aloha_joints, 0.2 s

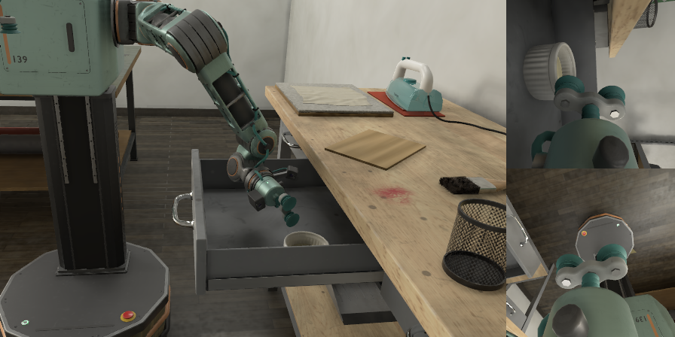R joints 146 -1 63 89 62 -56 1, 459 18 1156, 0 0 -100, 0 -100 0, 40. L joints 95 15 -36 103 -49 89 -125, 537 547 835, 92 38 -12, 24 -28 93, 40. Torso joints 644. Camera 1273 333 1264, -90 16 -40, 15 99 6
[1.653, 0.270, -0.620, 1.796, -0.859, 1.559, -2.189, 1.00, 2.545, -0.021, 1.101, 1.559, 1.085, -0.981, 0.020, 1.00, 0.644]

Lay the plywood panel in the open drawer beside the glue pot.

[1.901, 0.342, -0.587, 1.940, -0.788, 1.316, -2.237, 1.00, 2.546, -0.021, 1.103, 1.561, 1.085, -0.980, 0.022, 1.00, 0.644]
